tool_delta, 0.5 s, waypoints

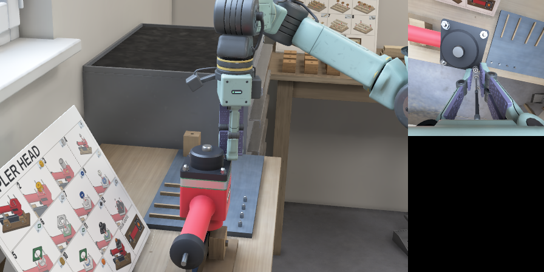R 62 426 1103, 0 100 0, -7 0 100, 15. Base. Camera 628, 1 34 94, 100 -3 0

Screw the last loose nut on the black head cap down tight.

R501503500500500441494 B500500500
